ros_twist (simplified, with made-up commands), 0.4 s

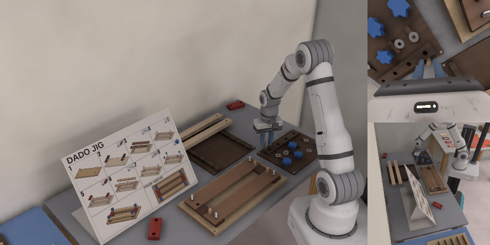R 118 -469 891, 0 0 -100, 100 4 0, 24. Base. Camera 665 849 1922, -12 -83 -55, -98 17 -4

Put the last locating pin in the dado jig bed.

twist: {linear: {x: 0.000, y: 0.000, z: 0.000}, angular: {x: 0.00, y: 0.00, z: 0.00}}
gripper: {position: 0.000}
cmd_vel: {linear: {x: 0.000, y: 0.000}, angular: {z: 0.000}}
